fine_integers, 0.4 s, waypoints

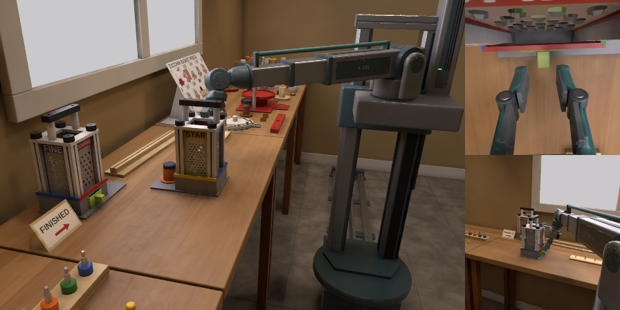R 498 -571 67, 33 1 -94, 2 -100 0, 30. Base. Camera 1564 -239 508, -90 -22 -37, -24 97 2
49765,-57051,6732,-30883,-374,-5329,2994,0,0,0

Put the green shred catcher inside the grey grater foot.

44448,-54070,15407,-30855,-226,-5515,6992,-23,-2,-1
